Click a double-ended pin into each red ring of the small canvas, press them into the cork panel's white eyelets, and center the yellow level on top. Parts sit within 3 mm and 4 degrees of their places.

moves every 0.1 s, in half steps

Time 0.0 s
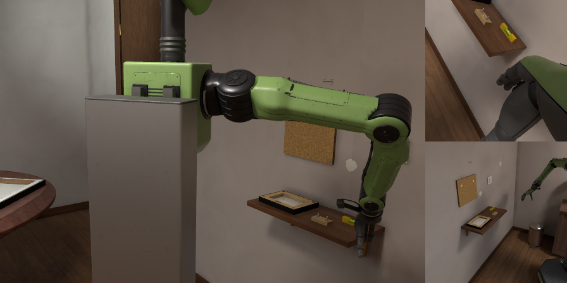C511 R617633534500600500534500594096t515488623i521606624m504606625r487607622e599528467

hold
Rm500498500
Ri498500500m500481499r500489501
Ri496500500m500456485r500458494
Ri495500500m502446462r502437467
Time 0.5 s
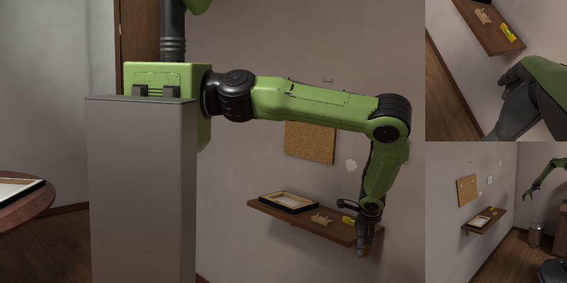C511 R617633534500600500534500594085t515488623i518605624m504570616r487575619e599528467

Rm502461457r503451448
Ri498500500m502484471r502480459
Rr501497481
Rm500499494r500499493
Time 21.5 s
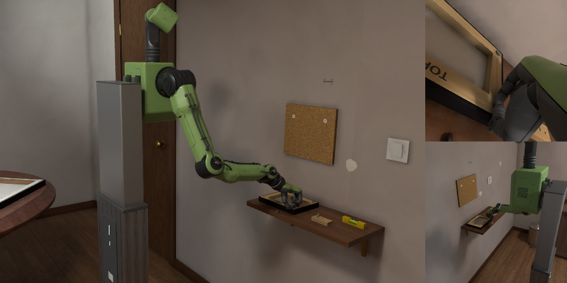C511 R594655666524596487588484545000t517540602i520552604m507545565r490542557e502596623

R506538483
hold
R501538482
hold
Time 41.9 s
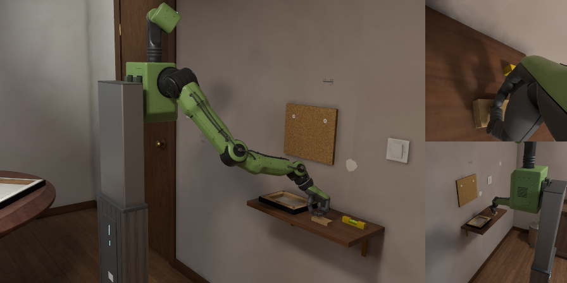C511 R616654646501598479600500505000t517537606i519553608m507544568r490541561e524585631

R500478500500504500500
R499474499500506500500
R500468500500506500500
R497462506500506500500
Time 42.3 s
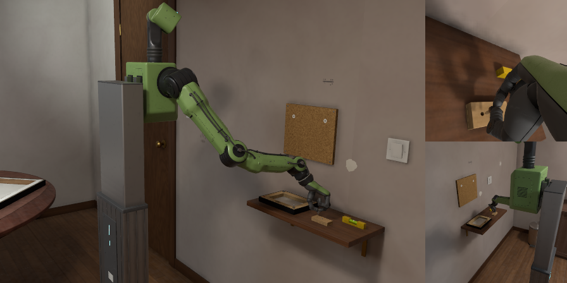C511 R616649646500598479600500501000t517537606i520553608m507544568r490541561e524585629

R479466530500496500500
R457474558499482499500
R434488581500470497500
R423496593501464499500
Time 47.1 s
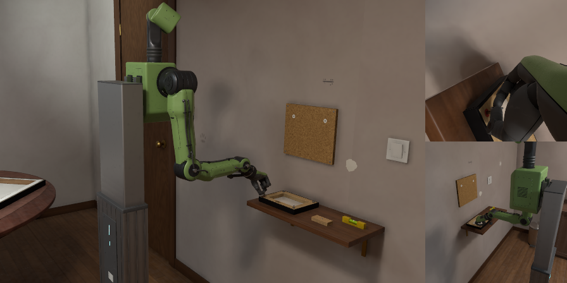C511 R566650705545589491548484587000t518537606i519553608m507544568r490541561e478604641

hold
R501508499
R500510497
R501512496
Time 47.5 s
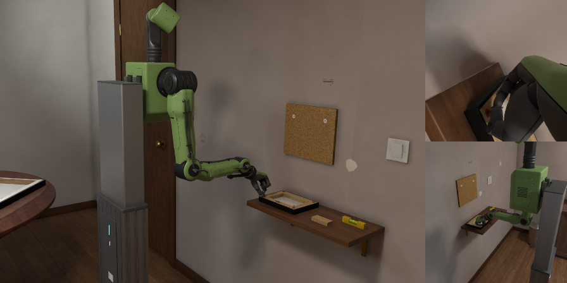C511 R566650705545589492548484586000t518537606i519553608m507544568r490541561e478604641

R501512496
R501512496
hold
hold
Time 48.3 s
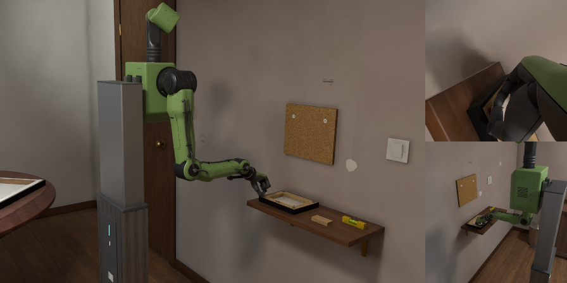C511 R566652704545589492548484586000t517537605i519553607m507544567r490542559e479604641

R503528491i501495499m500500498
R501534490r500500499
R503536489
R503538489
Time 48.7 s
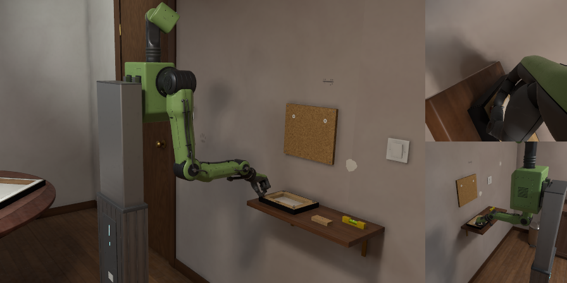C511 R566652704546588492548483586000t518537604i519554606m507544565r490542558e479604641

hold
hold
hold
R501530490
R501528490i500496500
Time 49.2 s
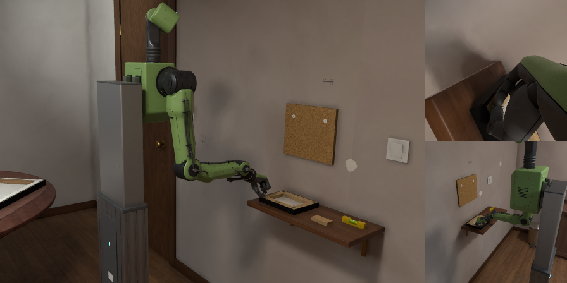C511 R566653704546589492548483586000t517537604i520554606m507544565r490542558e479604641

R499512496t500501500i500498500
R499494501t500499500i500501500
R500482503t500497500i500502499
R503468503t500496500i500504500
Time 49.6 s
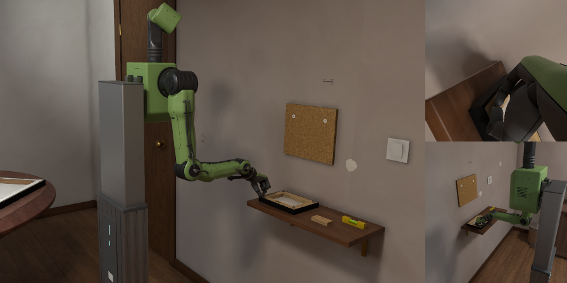C511 R566652704544589491548485587000t517536604i519555606m507544565r490542558e478604641

R501458501t500495500i500505500
R500452500t500497501i499506501m500499504r500499504
R501446499t500498501i499505501m500500506r500499505
R500444497t500499501i499504501m499500506r500499505
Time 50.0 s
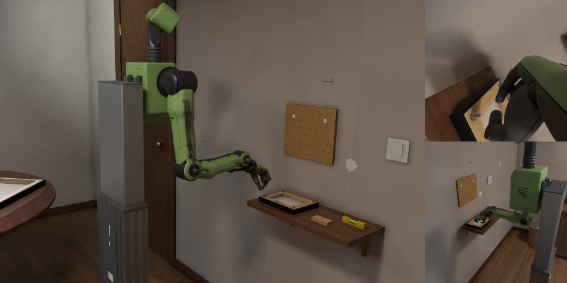C511 R566642705544589491548485586006t517532605i519561607m507544568r490541561e479604641

R499462499t500499501m499500505r500499504
Rt500499501r500499503
Rm500500502
Rr500500501
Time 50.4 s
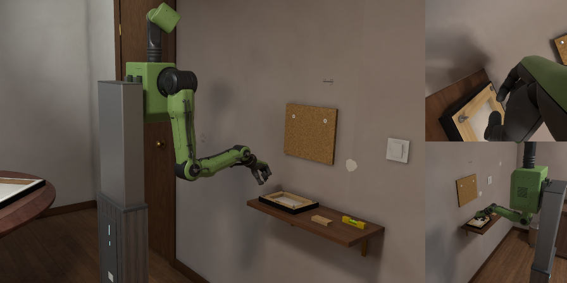C511 R566637704544589491548485586008t517531606i518564607m506544573r490540565e479604641

Rm500500501
hold
Rt500499501i499501502m500500501
Rt501492509i499510511m500501511
Rt501477517i500524517m499511532
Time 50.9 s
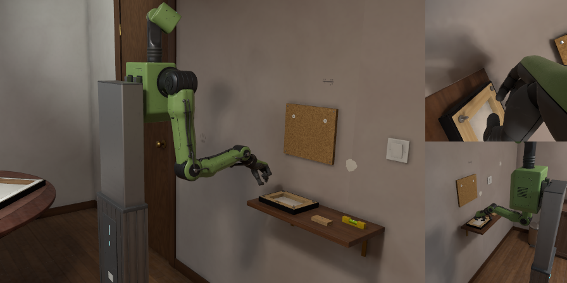C511 R566637704544589491548485586017t518526612i517571616m506543582r490540566e479604641

Rt499465515i504534513m498539546
Rt500468507i504527505m501559536
Rt498480500i505513500m501544516
Rt498492499i504506499m502526502
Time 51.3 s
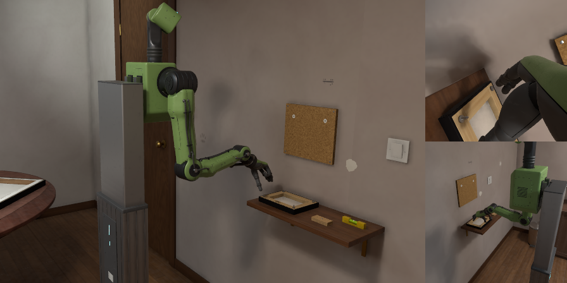C511 R566637704544589491548485586096t517489624i522604625m506599626r490540566e479604641

hold
hold
hold
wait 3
R503502497504508507500t500504501i500498501m500499500
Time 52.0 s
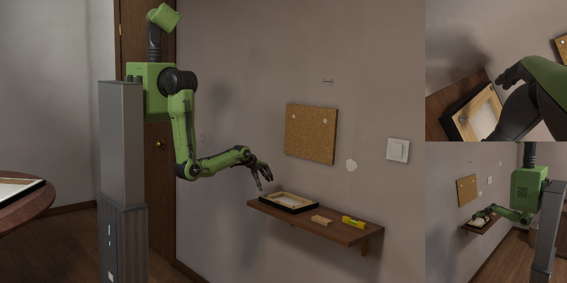C511 R566637704544589491548485586096t515488623i524604625m507606625r490540566e479604641

R506504491507516515500t500515502i500490501m500490500
R510506487512526525500t500516501i500488500m500488500
R511508483516536530500t500513500i500490499m500488500
R514506480517544531500t499511500i500490500m500488500
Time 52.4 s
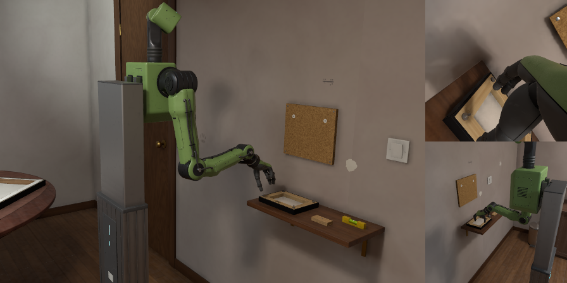C511 R567639702528596492565487575073t516505624i524591625m507594625r490540566e483603640

R514504477517548534500i500489500m500488500
R517500474516552532500t500506500i500495500m500494500
R518500473516554530500i500496500m500495500
R521498473516556527500t500503500i500499500m500499500
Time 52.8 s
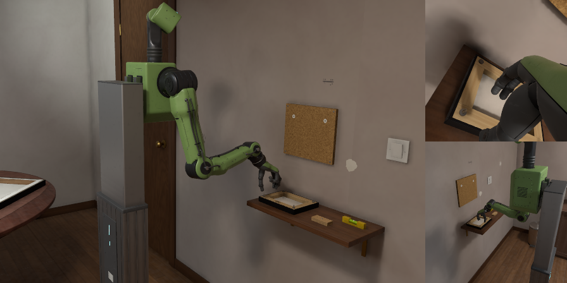C511 R569639697503600499590498544055t515513624i524583625m506583625r490540566e491602639

R520496474516558527500t500507499i500496500m500496499r500500498
R521494476516558524500t500501500i500499500m500498500r500500501
R520494477514558520500t500498500r500500501
R518494479514560520500
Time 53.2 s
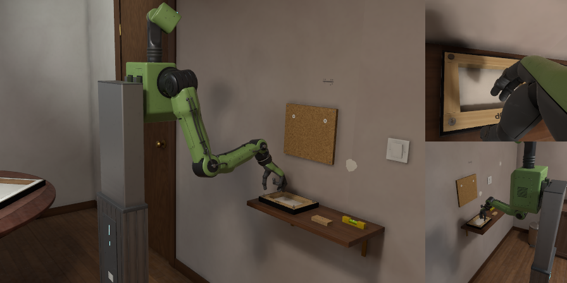C511 R573638693487598512599512504050t515515624i524580625m506580625r490540566e498600639

R517494480513560518500
R518494481513560515500
R517496483513562515500
R515496487511562514500
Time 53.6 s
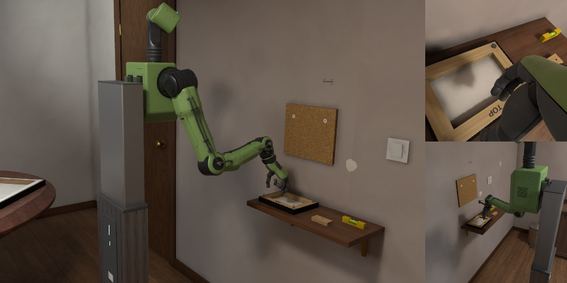C511 R576637690484594529589526462052t515514624i524580625m506580625r490540566e503598640

R513496487511562514500
R513496490511562511500
R510500490510562510500
R508500491509562508500
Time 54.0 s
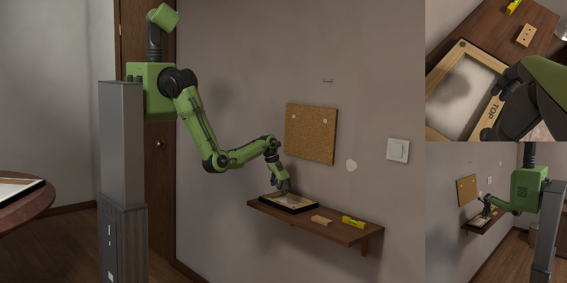C511 R579637688493590542561537430052t515514624i524580625m506580625r490540566e507596642

R507502493509562508500
R506502497509564508500
R501504499506564508500
R500504497504564507500
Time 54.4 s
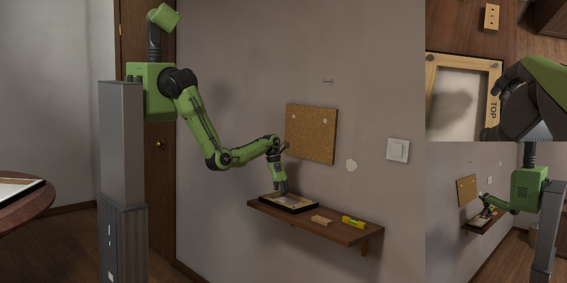C511 R581637687508588547521545413052t515514624i524580625m506580625r490540566e510595646

R500504497501562507500
R499506496500564508500
R497508497497564509500
R497510497494564509500
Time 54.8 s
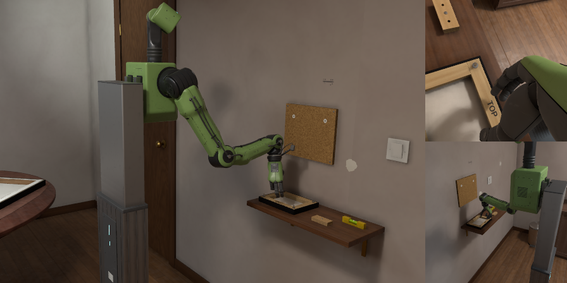C511 R581639686524589540477545414052t515514624i524580625m506580625r490540566e513592651

R497512497490562510500
R499518499486554517500
R500526500483544523500
R499526501485528524500
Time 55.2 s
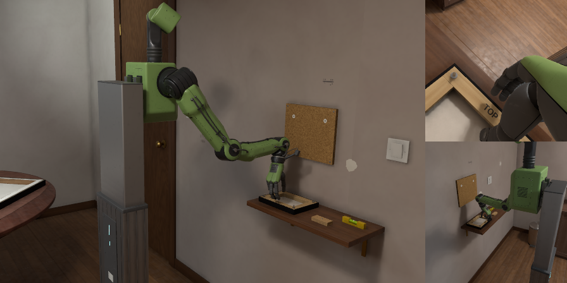C511 R581643685526595520440532427052t515514624i524580625m506580625r490540566e521586660

R496522501489512523500
R493514501493504518500
R493506499496502513500
R496502499
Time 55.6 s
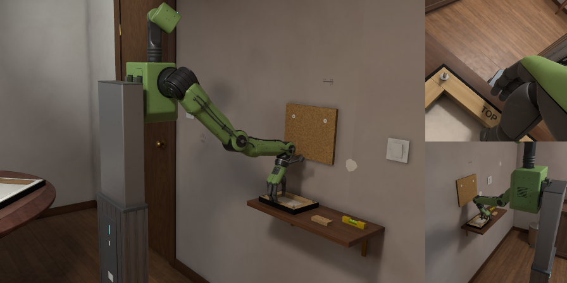C511 R579646685513598512432518429052t515514624i524580625m506580625r490540566e527579666

R499500499500500503500
hold
R500500500
R500500500500500500500
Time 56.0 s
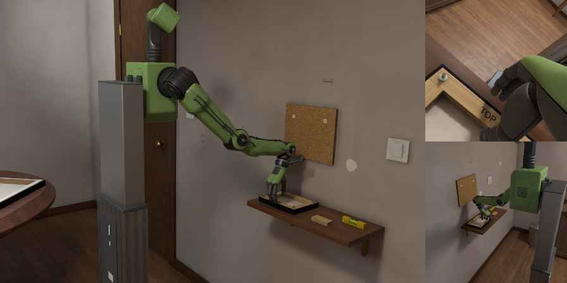C511 R579646685512599512432517429052t515514624i524580625m506580625r490540566e528578666

R499502501
R499512501
R497524503500502500500
R500528503
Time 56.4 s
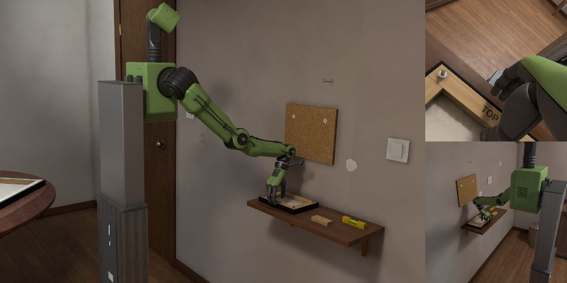C511 R579650686512599512431517430052t515514624i524580625m506580625r490540566e528577667

R500526503500502500500
R500520500500502500500
R500512500
hold
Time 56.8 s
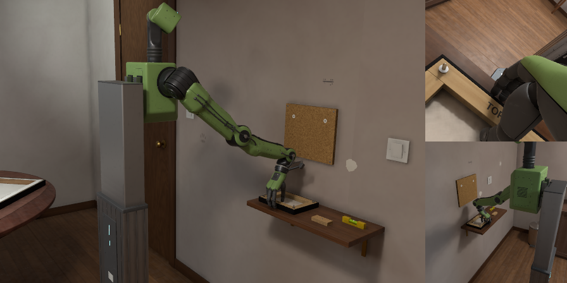C511 R579654686512598512430517431052t515514624i524580625m506580625r490540566e530574669

hold
R499500501
Rt500505500i500495500m500495500
hold
Rt500505500i500495500m500495500
Rt500504500i500495500m500495500
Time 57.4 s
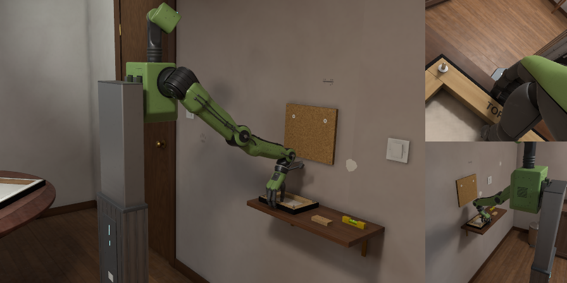C511 R579654686512598512430517431042t515518624i524576626m506575625r490540566e530574669

Rt500504500i500495500m500495500
Rt500504500i500495500m500495500
Rt500504500i500497500m500495500
R500500500t500504500i500500499m500495500
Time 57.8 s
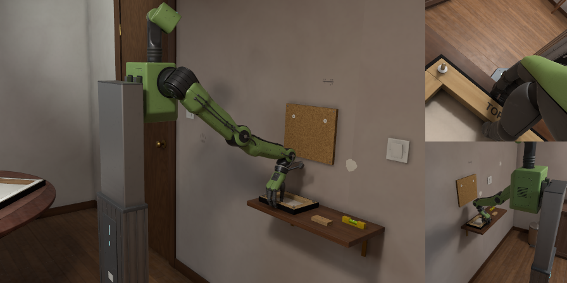C511 R578654686512599512430517431032t515523624i524571626m506569626r490540566e530574669

Rt500504500i500501500m500494500
Rt500507498i499495499m500497498r500500499
Rt502520495i499488498m499491496r500500497
Rt503532488i498483495m499485493
